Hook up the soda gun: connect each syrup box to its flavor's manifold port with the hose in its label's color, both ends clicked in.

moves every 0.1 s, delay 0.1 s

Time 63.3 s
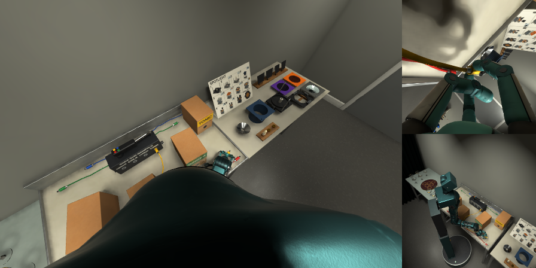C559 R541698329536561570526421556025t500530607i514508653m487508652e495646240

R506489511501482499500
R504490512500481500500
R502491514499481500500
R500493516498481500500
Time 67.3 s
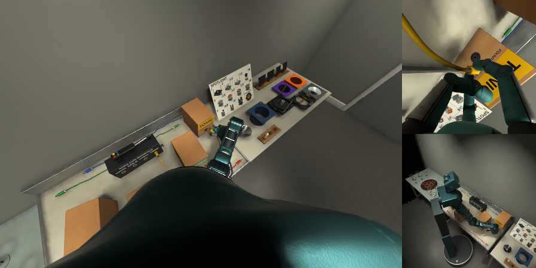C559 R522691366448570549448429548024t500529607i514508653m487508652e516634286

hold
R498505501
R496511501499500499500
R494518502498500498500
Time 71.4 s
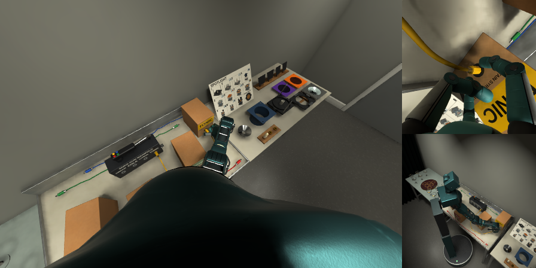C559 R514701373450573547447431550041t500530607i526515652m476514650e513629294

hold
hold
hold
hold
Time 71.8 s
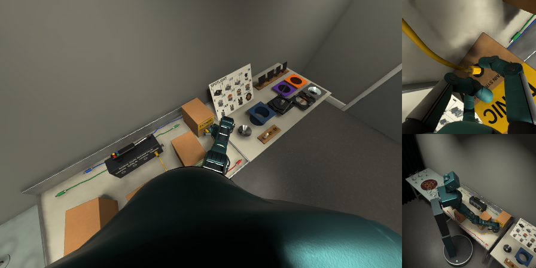C559 R515701372450573547447431550040t500529607i524514653m476514652e514629294

hold
R502495498
R505488496500501499500
R508483492500504499500
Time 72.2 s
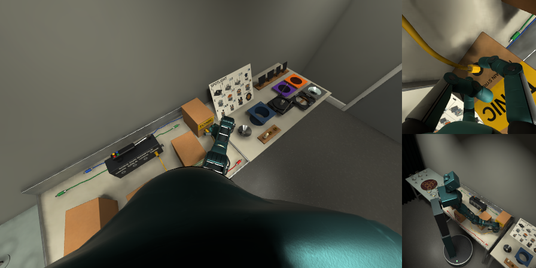C559 R516698371451573547447432550040t500530607i524514653m476514652e514631292

R511481490499507500500
R512484489499512500500
R512489489499516499500
R512493489498517499500
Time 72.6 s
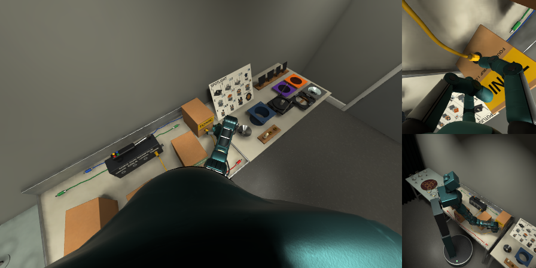C559 R520692368458574553454433558040t500530607i524514653m476514652e513634287

R513494489498517499500
R514495489498518499500
R514497488498518499500
R514498488498518499500
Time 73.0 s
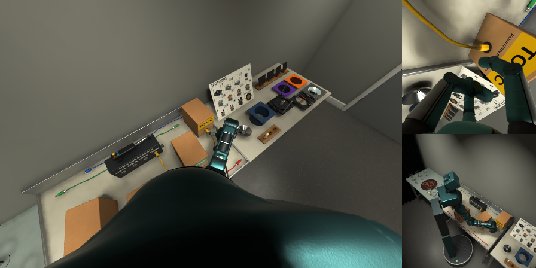C559 R527689363475576560470435570040t500530607i524514653m476514652e511638281

R515498488498518500500
R515498489498518500500
R515500489497518500500
R515501489497519500500
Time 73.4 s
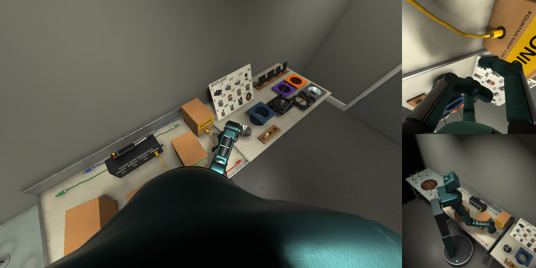C559 R533689358492578562490438578040t500530607i524514653m476514652e510640276

R515502489498519500500
R514502488498518500500
R514502488498518500500
R515503489498518500500
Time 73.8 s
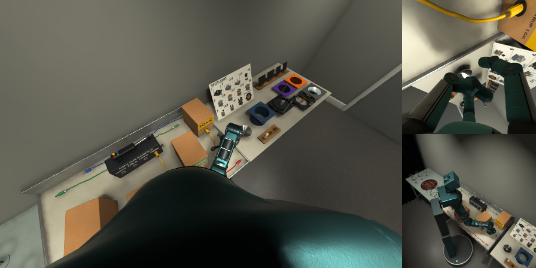C559 R540690353509581559513441580040t500529607i524514653m476514652e510641274

R515504489497518500500
R515504489497518501500
R515504490498519501500
R514505490498519501500
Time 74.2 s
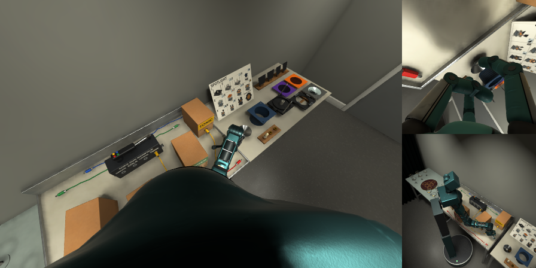C559 R548691347524583551535444575040t500530607i524514653m476514652e511641273

R514505490498518501500
R515505489498518501500
R515505489499518501500
R513504491499516501500
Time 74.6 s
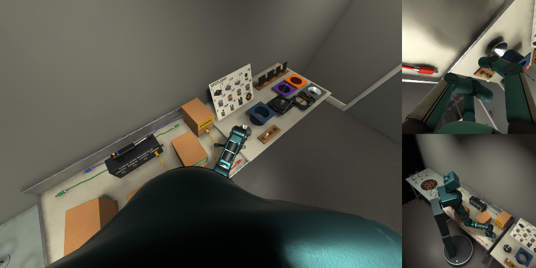C559 R554694342536585540556447564040t500529607i524514653m476514652e512641273

R510504493499513502500
R507503495499509501500
R505502496499506500500
hold
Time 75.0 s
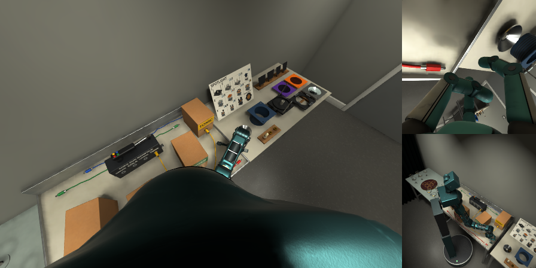C559 R558695339541586532567448553040t500530607i524514653m476514652e513640273

R500500499500501500500
R500500500
hold
B499500500
B490500503
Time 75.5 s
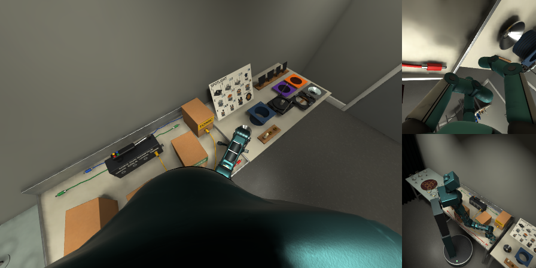C559 R559695339541586531568448552040t500530607i524514653m476514652e514640273

B475500509
B461499515
B456499517
B460499513
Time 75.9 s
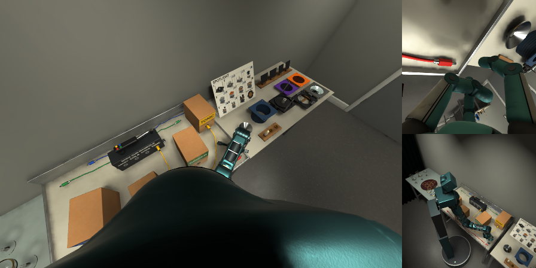C560 R559696338541586531568449552040t500529607i524514653m476514652e514640274

B473500508
hold
hold
hold
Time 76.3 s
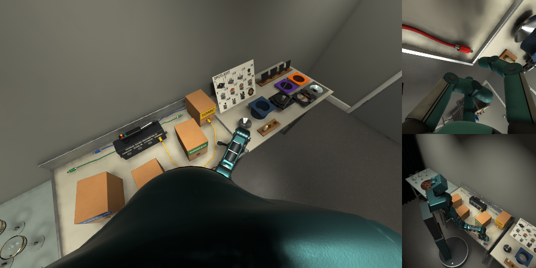C559 R559695340541585532568448552040t500530607i524514653m476514652e513640276

hold
hold
hold
hold
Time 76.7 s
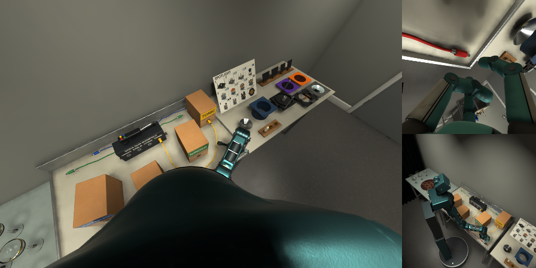C559 R559695339541586531568448552040t500529607i524514653m476514652e514640274

hold
hold
hold
R500504499
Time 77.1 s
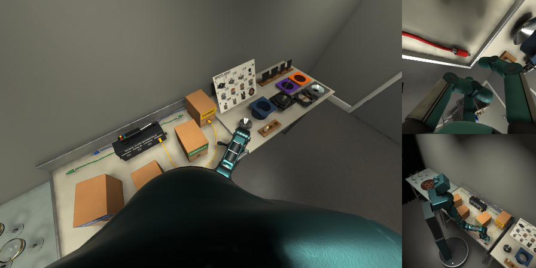C559 R559696338541586531568448552040t500530607i524514653m476514652e514640272

R500510498
R500518500
R499525502
R499526502
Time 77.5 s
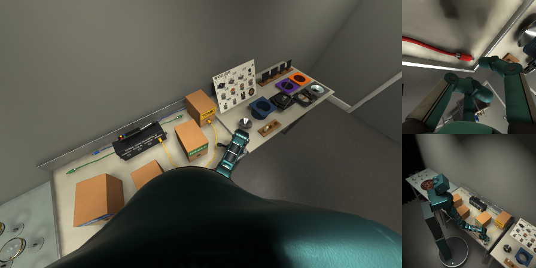C559 R559701339541586531568448552040t500530607i524514653m476514652e514640274

R500523501
R500517500
R500511499
R500506499
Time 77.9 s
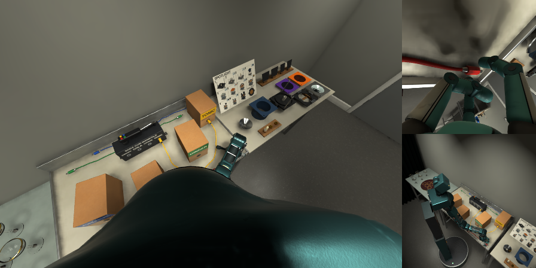C559 R559711339541586531568448552040t500529607i524514653m477513652e514639275

hold
Rm499501501
Rm498501502
Ri491495500m498501501
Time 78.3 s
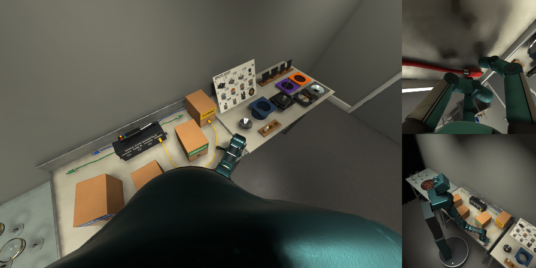C559 R559711339541585531568448552039t500530607i524514653m477513652e515639275

Ri485492497m503498500
R500501499i485491497m515492497
Ri483490494
Ri483490492m515491496
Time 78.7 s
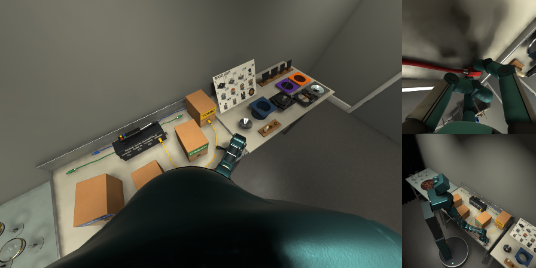C559 R559711340541585532568448552027t500529607i514508652m484509652e515639275

Ri482490490m516491493
Rm517490492
Rm517490491
hold
hold
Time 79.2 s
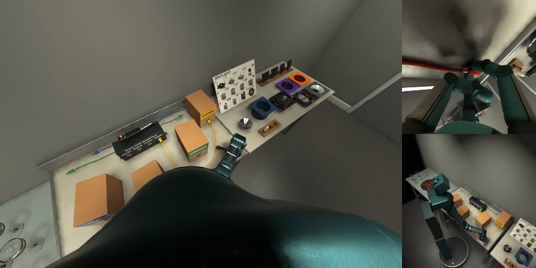C559 R559711340542585532568448552024t500530607i512507652m485509653e515639275

R499497498500500500500
R498488498501500499500
R497474499504499496500
R494463496505499494500
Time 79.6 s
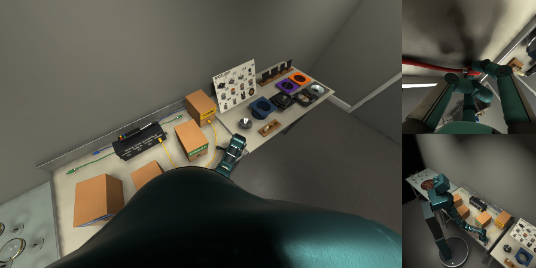C559 R559709339542585532567447552024t500530607i512507652m485509653e513640273

R489455492507497492500
R485451489508494491500
R481450486509491490500
R478452485510489490500
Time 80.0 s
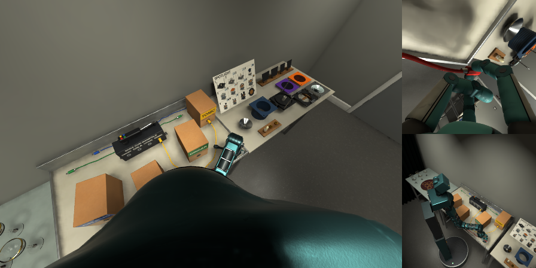C559 R554690336549576542558435549024t500530607i512507652m485509653e506644263

R477458485511488491500
R477465486512486493500
R477471487512485494500
R477476487511485495500
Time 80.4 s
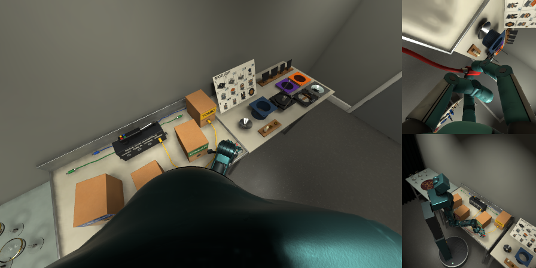C559 R545671331548561563540421546024t500530607i512507652m485509653e498646247

R477480488511485497500
R478483489511484498500
R478484489510483499500
R478486490509483499500
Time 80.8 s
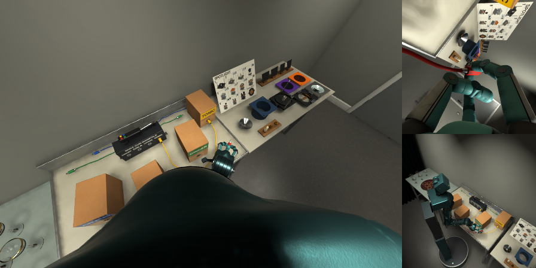C559 R534661326534547581526412540024t500530607i512507652m485509653e491645233

R477488491509483500500
R477490491508482500500
R476491491507482500500
R475493491505482501500
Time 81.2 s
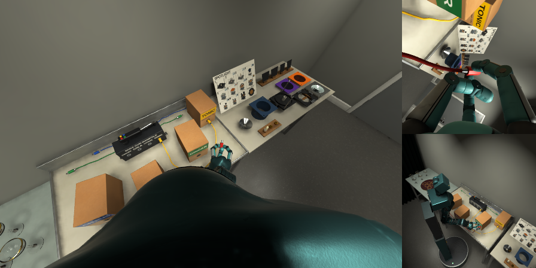C559 R524655322511535593515407533024t500530607i512507652m485509653e482643226

R475495491503481501500
R475497492502480500500
R475498493502480500500
R475499494501481500500
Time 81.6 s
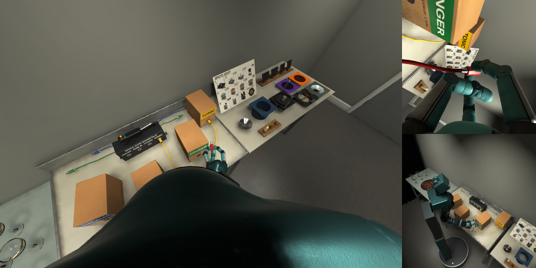C559 R512653318484530594507405531024t500530607i512507651m485509653e478642226

R474499495500481499500
R473499496499481499500
R471500498499480498500
R467501499499480498500
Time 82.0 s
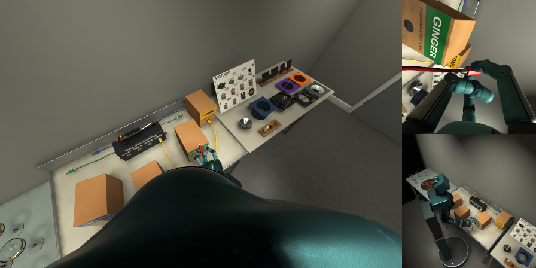C559 R499652316459530586497405531024t500530607i511507651m485509653e480643228

R460501501498482498500
R454501505497484497500
R449501509496490497500
R447502513495496498500
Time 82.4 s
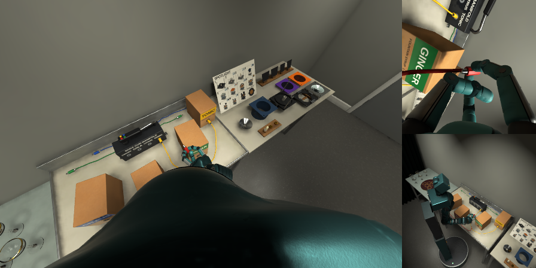C559 R481653316438534571484406531024t500530607i511507651m485509653e488644227

R448503517494501499500
R449504520494504499500
R449506522493506499500
R449508522492507499500
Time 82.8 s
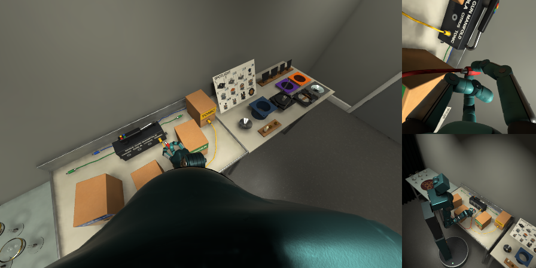C559 R458654323438541567481410539024t500530607i511507651m485509653e499646234

R448511520491507497500
R448515516490506496500
R451521511489504493500
R454528507488503490500
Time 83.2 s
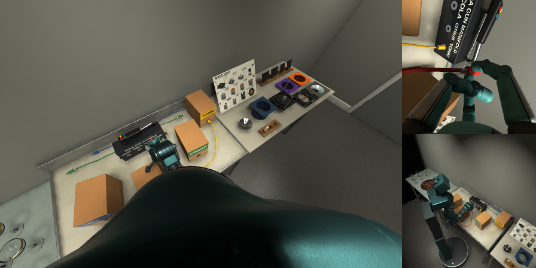C559 R436660331447553566482416552024t500530607i511507651m485509653e493646252

R458534502489501487500
R463537499490499486500
R471534497491498486500
R478529496492497487500
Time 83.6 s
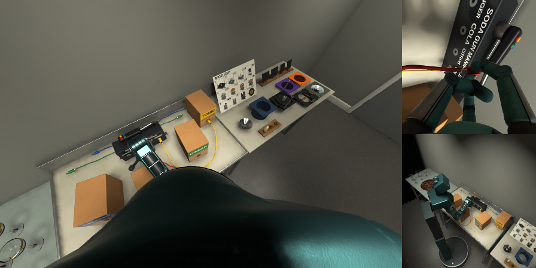C559 R418675333460571558470430565024t500530607i511507651m485509653e479642265

R485522496494497491500
R491514497497498495500
R497506498499499497500
R500501499499500499500
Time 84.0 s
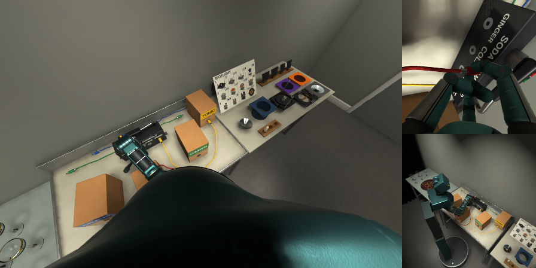C559 R411685331469581550458441569024t500530607i511507651m485509653e470638270

hold
hold
R499506500499501500500
R498514499497503499500
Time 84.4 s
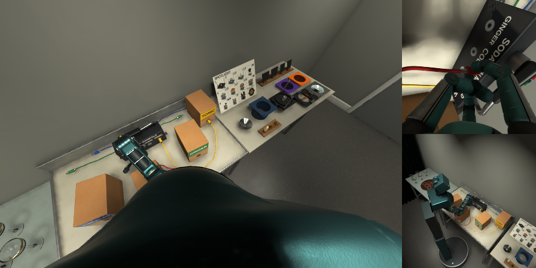C559 R411685331470582549458442570024t500530607i511507651m485509653e469637271

R497523498495505497500
R496529497494506496500
R495527499495505497500
R494520502497503499500
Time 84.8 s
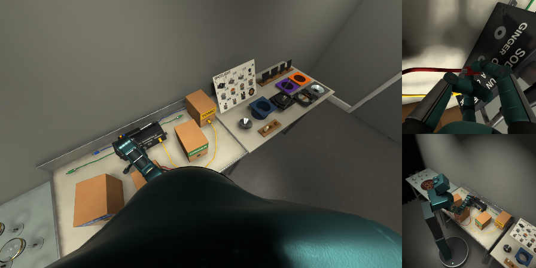C559 R410695330476586546460448576024t500530607i511507651m485509653e466635273

R494510506
R495503508499500500500
R495500508
R495499508
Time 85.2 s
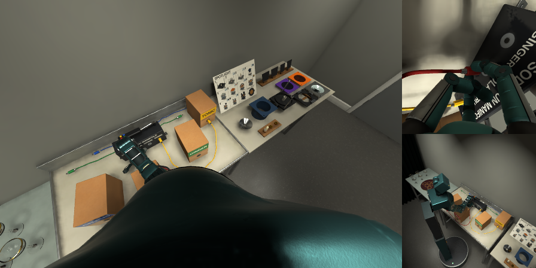C559 R407700332478587544462451578024t500530607i511507651m484509653e462632277

R495499507
R495499507
R496499506
R496499506
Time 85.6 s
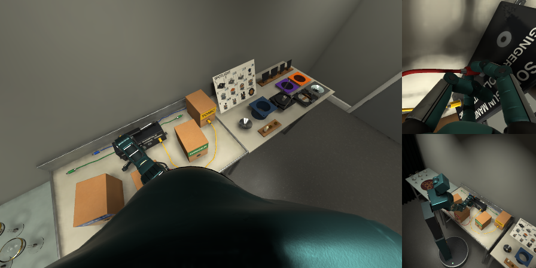C559 R405700335479588543461452579024t500530607i511506651m484509653e459629281

hold
hold
hold
R492499510
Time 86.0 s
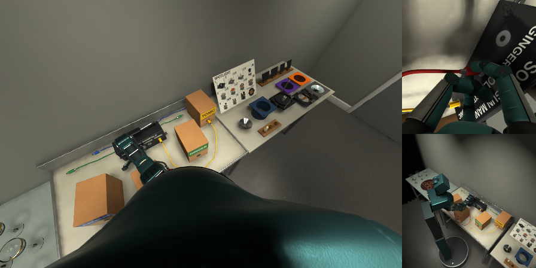C559 R405700335479588543462452579024t500530607i511506651m484509654e458629281

R487498516
R488497515
R490497513
R495499507
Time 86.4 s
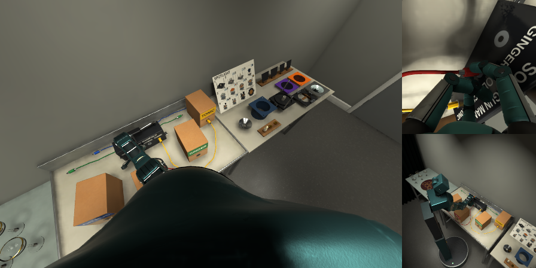C559 R403700338479588542461453579023t500529607i509505650m483510654e454625285

R501500501
R503500498
R504500495
R504500496
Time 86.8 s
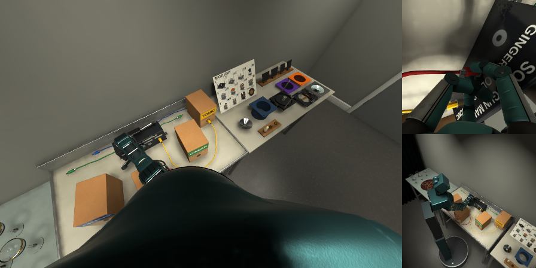C559 R404700336478587543462451579024t500530607i510506651m483510654e458628281

R504500496
hold
hold
Ri502501498m499501499
